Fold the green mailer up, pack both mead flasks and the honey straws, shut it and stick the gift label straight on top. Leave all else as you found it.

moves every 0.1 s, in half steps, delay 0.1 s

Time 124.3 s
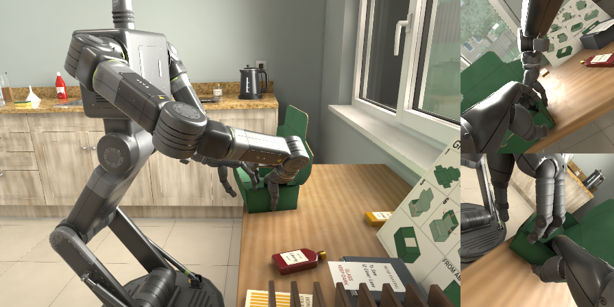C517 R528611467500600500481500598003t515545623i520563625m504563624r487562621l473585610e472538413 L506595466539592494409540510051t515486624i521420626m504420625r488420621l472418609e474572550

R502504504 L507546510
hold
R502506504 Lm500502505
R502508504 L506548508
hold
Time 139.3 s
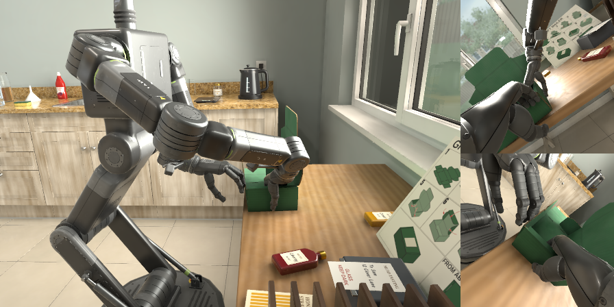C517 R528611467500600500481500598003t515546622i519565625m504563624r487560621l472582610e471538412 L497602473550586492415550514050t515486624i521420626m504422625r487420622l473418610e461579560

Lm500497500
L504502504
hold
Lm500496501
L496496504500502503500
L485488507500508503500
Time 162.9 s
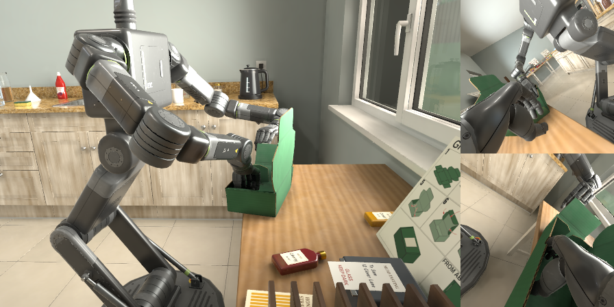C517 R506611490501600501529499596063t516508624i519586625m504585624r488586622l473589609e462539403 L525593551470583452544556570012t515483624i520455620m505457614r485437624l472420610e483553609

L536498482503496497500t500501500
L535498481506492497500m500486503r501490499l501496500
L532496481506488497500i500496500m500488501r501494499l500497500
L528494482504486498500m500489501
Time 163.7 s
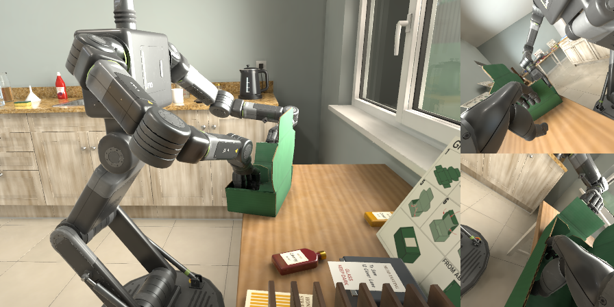C517 R506611490501600501529499596063t516508624i520586625m504585624r488586622l473589609e462539403 L538592545478586454536551578047t515484624i521423626m504419626r487422621l472421609e488552603

L505494491506494497500
L501496496501496499500m499502500e499494510
L499498499
Lm500502499
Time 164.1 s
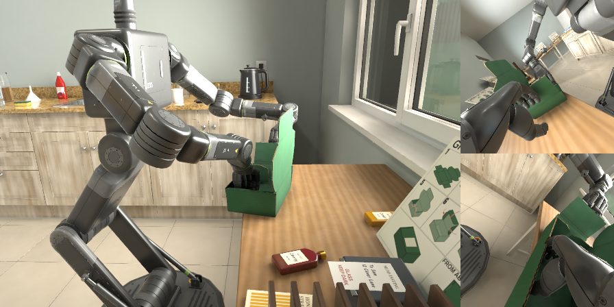C517 R506611490501600501529499596063t516508624i520586625m504585624r488586622l473589609e462539403 L539592543481587455533549581047t515484624i521423626m503420626r487422621l472421609e488551605

Lm501502499
L497492489508500497500
L492482473521498492500
L488472461529496489500m500501500
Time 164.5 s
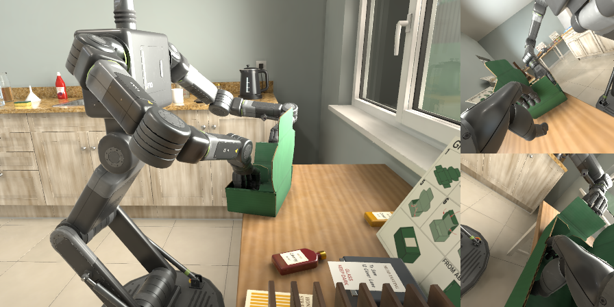C517 R506611490501600501529499596063t516507624i520586625m504585624r488586622l473589609e462539403 L539591543482588456533547582046t515484624i521423626m504423625r487422621l472421609e488551605

L485468455532494486500
L485468452528496488500
L483472448522498491500m500500501
L483484445514502494500
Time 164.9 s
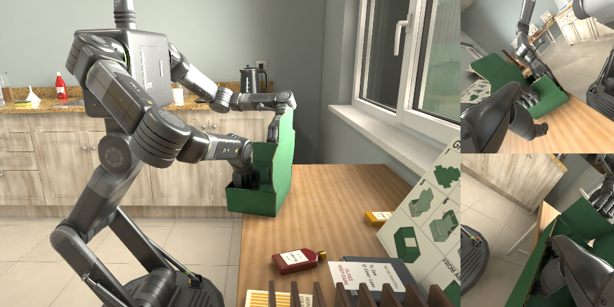C517 R506611490501600501529499596063t516508624i520586625m504585624r488586622l473589609e462539403 L537586535491597476534526590045t515484624i521423626m504424625r487422621l472421609e489548608

L484496447503506497500m500499501
L484508447496506502500
L485516452494504503500
L485524455500502500500m499497500
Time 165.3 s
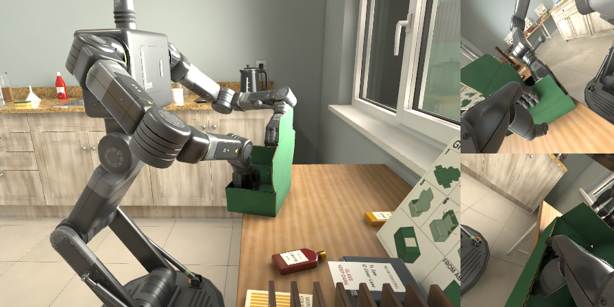C517 R506611490501600501529499596063t516508624i520586625m504585624r488586622l473589609e462539403 L533585523492598480537522590044t515484624i521423626m504426625r487422621l472421609e491550601

L485530458507500496500
L488534466513500493500m499497500
L491534478517500494500m500497500
L495534487518500492500i500496500
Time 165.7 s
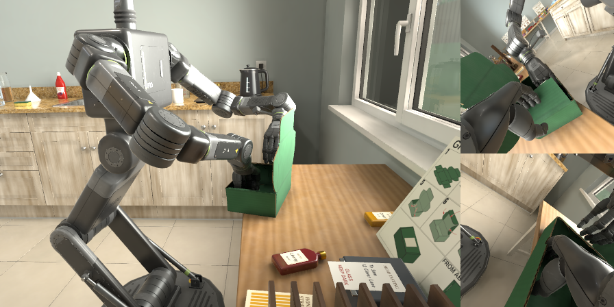C517 R506611490500600501529499596063t516508624i520586625m504585625r488586622l473589609e462539403 L531591516494599484538517591044t515484624i521426625m503424625r487422621l472421609e492552597

L497536492515500493500
L498538496511500494500
L500540500510502495500m500498501
L500540503508504497500i500501500
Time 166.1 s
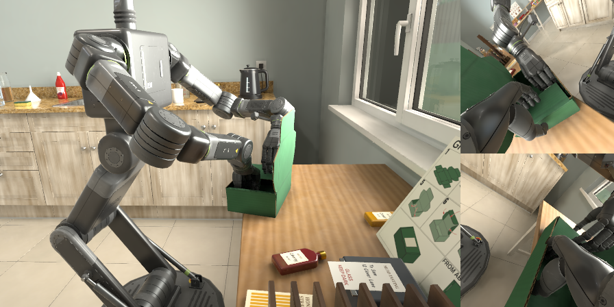C517 R506611490500600501529499596063t516508624i520587625m504585625r488586622l473589609e463539403 L531599514498600495538505592047t515484624i521422625m504422625r487422621l472421609e493553594

L503540506508508497500
L502532507506508497500m501501501
Li500502500m500502500
Lm500502500
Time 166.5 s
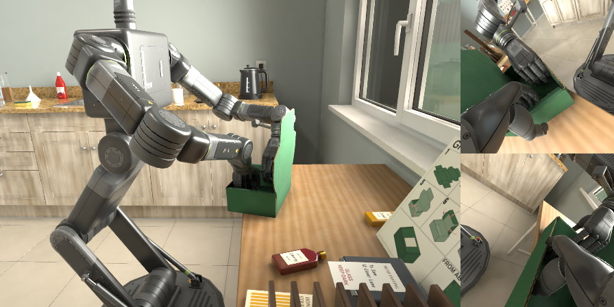C517 R506611490500600501529499596063t516508624i520587625m504585625r488586622l473589609e463539403 L531606515500600500543500590047t515484624i521422625m504421626r487422621l472421609e493554592

hold
Li499502500m500502500
Lt500497500i500501500m500501500r500503500l500502500
L501502501t500495500i500500501r500505500l500504500
L501504501t500495500i500499500
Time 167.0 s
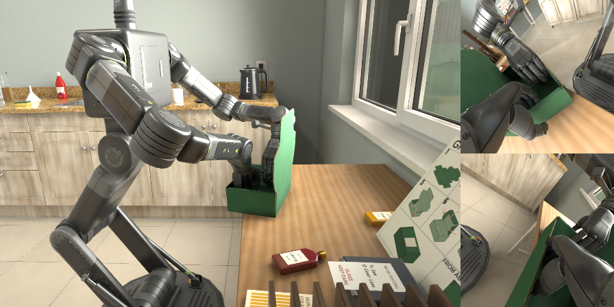C517 R506611490500600501529499596063t516508624i520587625m504585625r488586622l473589609e463539403 L531606516500600500543500590045t515482624i521422625m504422626r487424621l472422609e493554592

L501502501t500496500r500505500l500504500
L500500503t500496500i500501500r500500501l500504500
L502500504t500496500r500499500l500504500
L503502506t500496500i500501500l500505500
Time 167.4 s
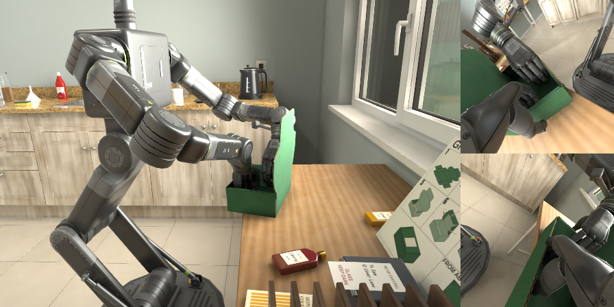C517 R506611490500600501529499596063t516508624i520587625m504585625r488586622l473589609e463539403 L531606516500600500543500590040t515477624i521421626m504422626r487426622l472427609e493554592

L503502506t500496500l500505500
L503502506t500496500l500505500
L502502504t500496500l500506500
L503502506t500496500i500501500l500506500
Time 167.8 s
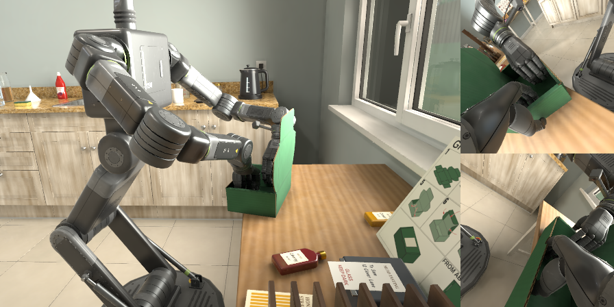C517 R506611490500600501529499596063t516508624i520587625m504585625r488586622l473589609e463539403 L532607517500600500543500590036t515472624i521421626m504422626r487425621l472433609e493554592

L502504507t500496500l501501500
L502504507
L503506506t500497500
L502508504t500496500
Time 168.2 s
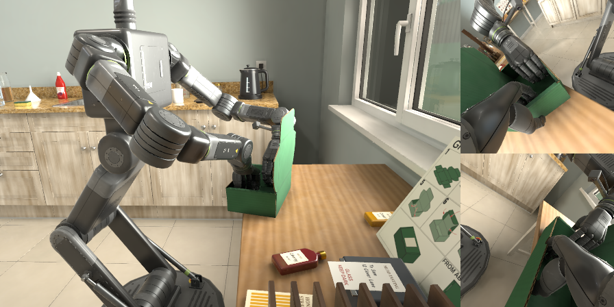C517 R506611490500600501529499596063t516508624i520587625m504585625r488586622l473589609e463539403 L532607518500600500543500590031t516468624i521422626m504423626r487425621l472433610e493554593

L500508503
L499508501t499496500
L499508501t499497500
Lt500496500
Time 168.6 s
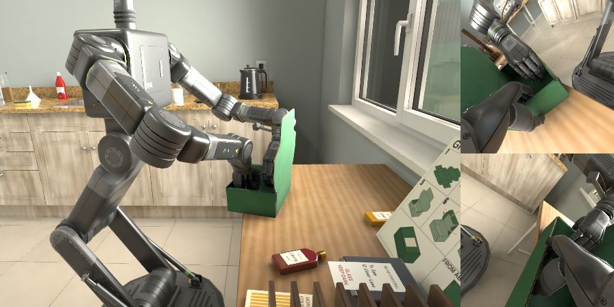C517 R506611490500600501529499596063t516508624i520587625m504585625r488586622l473589609e463539403 L532609518500600500543500590027t515464625i521422626m504423626r487425621l473433610e492554593

Lt500496500
Lt501493497i500505499m500503499r500501500l500494500
Lt503478490i500514498m500508498r500503500
Lt505465480i499522495m500512497r501505499
Lt506462477i499525494m501514496r501506499
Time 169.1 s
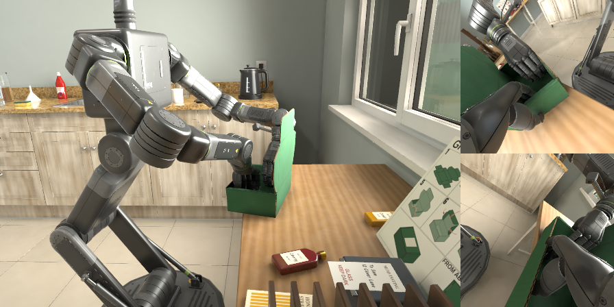C517 R506611490500600501529499596063t516508624i520587625m504585625r488586622l473589609e463539403 L532609518500600500543500590023t515461624i521422625m504423625r487425621l473428610e492554593

Lt505463478r501507499l500502499
Lr500506499l500502499
L497500494m500508498r500505499
Lt506472483i500516496m500506499l500502500
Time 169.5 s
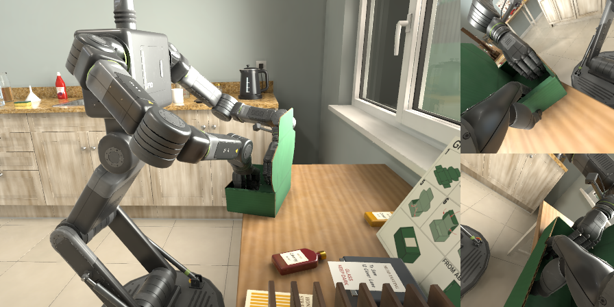C517 R506611490500600501529499596062t516508624i520585625m504584624r488586622l473589609e462539403 L533609519500600500542500591004t515451620i520433624m505433623r488432621l473429609e492554593

Lr500503500l500503500
Lt506471482i500516495m500507498
Lt505470481i500517494m500508497r500503500l500502500
Lr500504499l500502500
Lt505470482l500501500
hold
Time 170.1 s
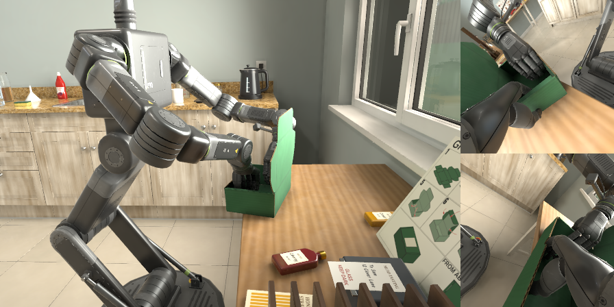C517 R506611490500600501529499596062t516508624i520586625m504584624r488586622l473589609e462539403 L533609519500600500542500591003t515452621i521433624m505433623r488434621l473433609e492554593

R491512495t499508500i501493500m500495501r500494500l500494500
R496492496499500501500t500522498i501486499m500491500
R499464499500500500500t502537493i500478498m500487499
R504424501t503541487i500477495m500487497
R504398501t499487502i500507501m500504501e511450480
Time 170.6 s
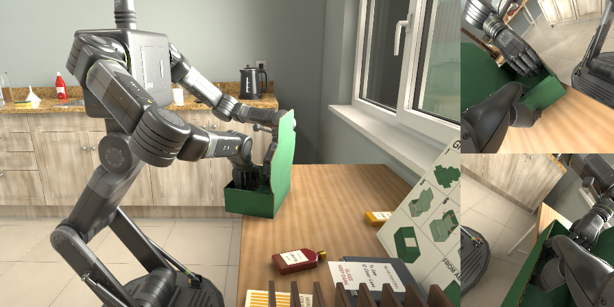C517 R505607490500600501529499596022t517534621i520569624m504574624r488580622l473583609e462538402 L532610518500600500543500590003t515451621i521432624m504433623r488433621l473433609e492555593

R503414500501506499500e507458481 Lt505472483i499518494m500509497r500505499l500499500
R500458500
hold
Rt500496500 Lt505471483i499519494m500511496r501506498l500502500
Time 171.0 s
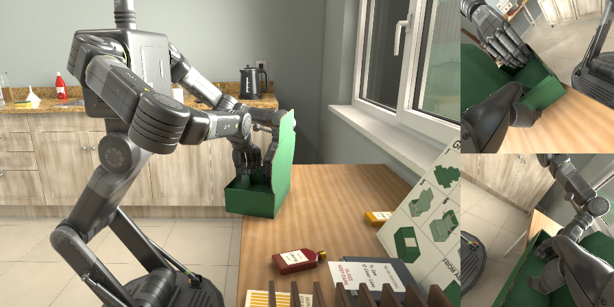C517 R506593490501600502532498595049t515515624i521579626m504579625r488580622l473583609e463531399 L532609518500600500543500590003t515451621i521432624m504433624r487433621l473432609e492555592

hold
R497492500500502500500
R499470501501508499500
R501456501501518496500 Lt504472483i500520493l500499500
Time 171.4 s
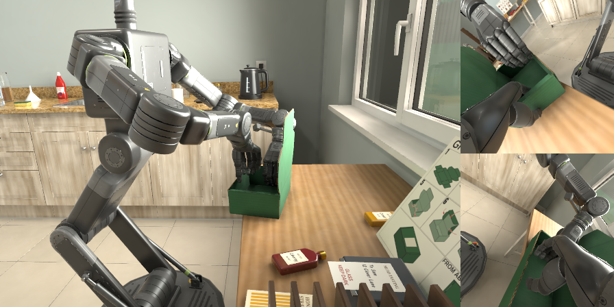C517 R506592490501600502533498594050t515514624i521579626m504580625r488580622l473583609e463531399 L532609518500600500543500590003t516450622i520432625m504433624r488435621l473434609e492555592

R501460501503528494500
R500472503506534494500
R500484503507536493500 L497498500
R500490503507536493500
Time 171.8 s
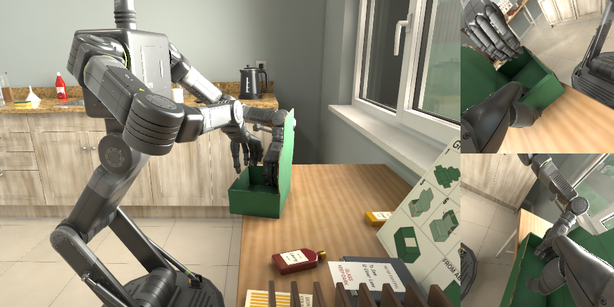C517 R507585491505600504551494586050t515514624i521579626m504580625r488580622l473583609e461531397 L532609518500600500543500590003t516450622i521432625m504433624r488435621l473433609e492555592

R499492504507536493500 Lt503473483l500501500
R499494504507536493500
R499494504505538491500
R500492506504536493500
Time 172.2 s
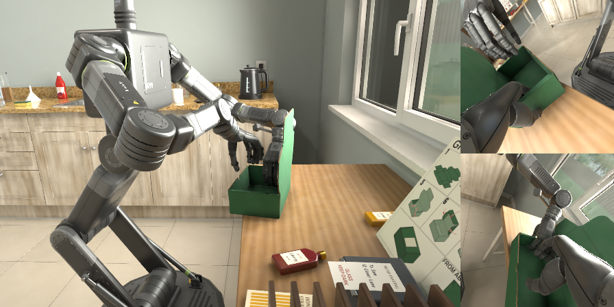C517 R507584492513599507573486567050t515514624i521579626m504580625r488580622l473583609e455540398 L532609518500600500543500590003t516451622i521432625m504433624r488435621l473434609e492555593

R500492506504536493500
R500492506507536493500
R499494510507538493500e494540530 Lt503474484m500511495r500505498l499499500
R500496514505538491500
